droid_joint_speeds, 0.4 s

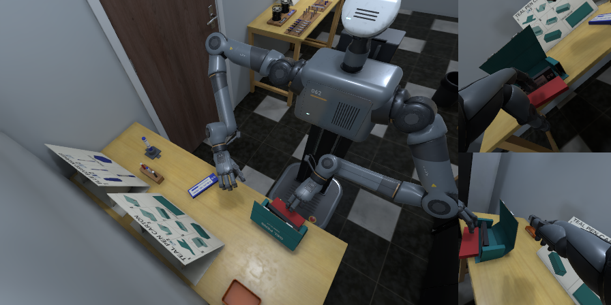R joints 28 102 -67 133 47 5 36, 459 -218 170, 12 37 -92, 75 58 33, 0, tips 67 95 80, 27 81 105, 6 85 111, -16 79 105. L joints 24 49 -93 129 -29 -77 98, 344 24 55, 20 -9 -98, -97 15 -22, 80, tips 17 2 125, 28 -94 125, 6 -95 125, -13 -40 66. Torso joints 665. Base. Camera 784 109 1021, -41 -41 -81, -59 80 -10

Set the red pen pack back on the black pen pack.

[0.03, 0.00, -0.04, -0.01, -0.03, 0.02, 0.03, 1.00, 0.000, 0.000, 0.000, 0.000, 0.000, 0.000, 0.000, 0.000, 0.000, 0.000, 0.000, 0.000, 0.01, -0.03, 0.03, -0.08, 0.03, 0.05, 0.01, 0.14, 0.000, 0.009, -0.001, 0.000, -0.008, 0.000, 0.000, -0.007, 0.000, 0.000, 0.000, 0.005, 0.000, 0.000, 0.000, 0.000]
